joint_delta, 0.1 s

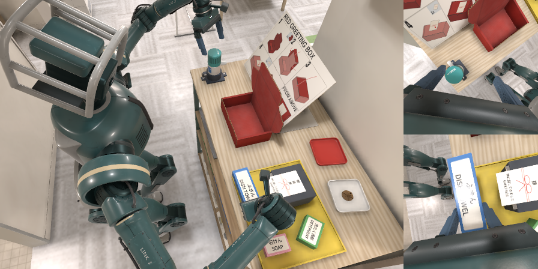R joints 56 71 -42 104 -76 96 -59, 416 -319 101, 0 40 -92, 100 2 1, 51. L joints 85 60 -50 101 -82 106 -7, 459 289 228, 21 -26 -94, -77 -64 0, 110. Torso joints 337. Base. Camera 217 -519 878, 12 53 -84, 97 -25 -2

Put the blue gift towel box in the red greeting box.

R552462509523514543576492 L500499500498499500499500 B500500500
